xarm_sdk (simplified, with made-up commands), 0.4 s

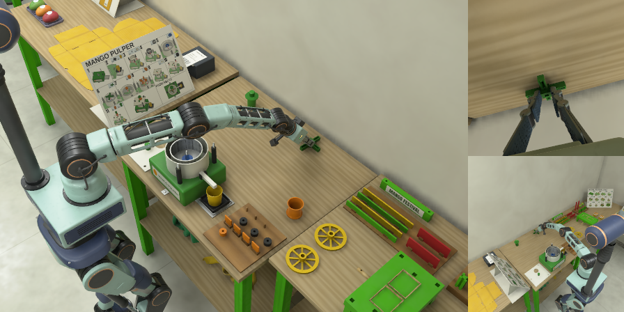R 872 -168 817, 64 0 -76, 1 100 1, 24. Base. Camera -288 -1111 2264, 44 53 -72, 77 -64 0
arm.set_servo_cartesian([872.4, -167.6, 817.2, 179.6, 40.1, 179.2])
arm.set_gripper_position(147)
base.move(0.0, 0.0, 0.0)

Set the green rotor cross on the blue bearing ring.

arm.set_servo_cartesian([858.7, -163.5, 858.2, 180.7, 38.8, 182.9])
arm.set_gripper_position(0)
base.move(-0.1, 0.1, 0.0)
